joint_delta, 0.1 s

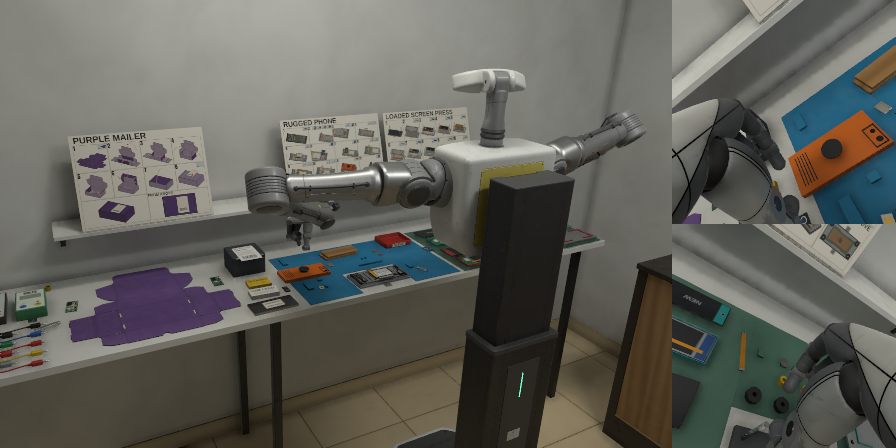R joints 23 105 -64 136 18 -44 98, 459 -460 154, 0 0 -100, 97 -24 0, 17, tips 16 28 122, 18 74 123, 7 47 81, -10 43 72. L joints 20 94 -55 139 24 -52 83, 473 381 148, -1 0 -100, -100 -3 1, 16, tips 16 -28 122, 18 -73 124, 7 -47 80, -11 -43 71. Torso joints 820. Base. Camera -1137 1080 896, 83 -43 -35, -45 -89 2

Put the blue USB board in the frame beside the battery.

R499499500499499501501499t500500500i500499500m500500500r500500500 L556423475511518462419500t500500500i500500500m499500500r500500500 B500500500
